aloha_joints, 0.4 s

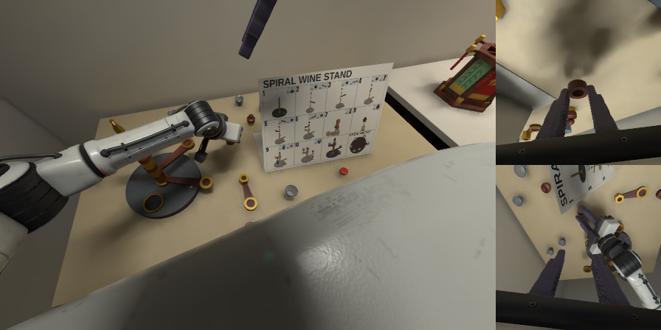R joints 122 49 -102 90 120 -79 -20, 520 -190 369, 21 37 -90, -87 48 0, 47. L joints 71 2 -91 76 50 -58 44, 553 -135 61, 43 -34 -83, 62 79 0, 32. Torso joints 390. Base. Head -23 57. Camera 134 -27 545, 50 -21 -84, -39 -92 0
[1.248, 0.042, -1.591, 1.327, 0.866, -1.013, 0.776, 0.25, 2.138, 0.858, -1.775, 1.570, 2.089, -1.383, -0.345, 0.37, 0.390, 0.000, 0.000, 0.000, -0.400, 1.000]

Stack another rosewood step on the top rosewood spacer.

[1.376, 0.261, -1.517, 1.633, 0.987, -1.152, 0.784, 0.00, 2.050, 0.911, -1.831, 1.795, 2.004, -1.248, -0.335, 0.37, 0.388, 0.000, 0.000, 0.000, -0.399, 1.000]
